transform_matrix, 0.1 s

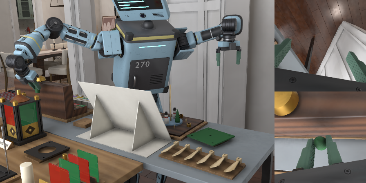R 94 -687 189, -43 44 -79, 72 70 -1, 23. L 450 330 281, 0 0 -100, 11 99 0, 110. Base. Camera 1871 -739 551, -91 33 -24, 35 93 -4
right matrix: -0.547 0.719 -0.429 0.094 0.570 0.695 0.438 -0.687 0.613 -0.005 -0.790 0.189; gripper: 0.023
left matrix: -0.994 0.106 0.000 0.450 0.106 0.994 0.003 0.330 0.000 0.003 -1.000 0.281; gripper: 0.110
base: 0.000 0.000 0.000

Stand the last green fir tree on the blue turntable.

right matrix: -0.508 0.766 -0.394 0.134 0.602 0.643 0.474 -0.654 0.617 0.004 -0.787 0.230; gripper: 0.000
left matrix: -0.994 0.106 0.000 0.450 0.106 0.994 0.002 0.330 0.000 0.002 -1.000 0.281
